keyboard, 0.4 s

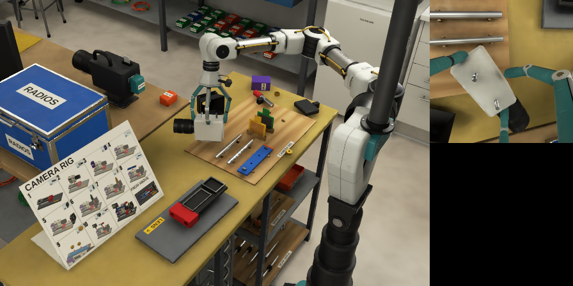R -14 1157 1519, -4 96 -28, -93 -14 -34, 82, tips 0 -64 199, 10 6 193, -55 38 200. Base. Camera 1300, 0 64 77, 100 -1 0

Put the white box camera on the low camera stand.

> r1 s1 x15 thumb 1 0 0 middle -1 -1 0
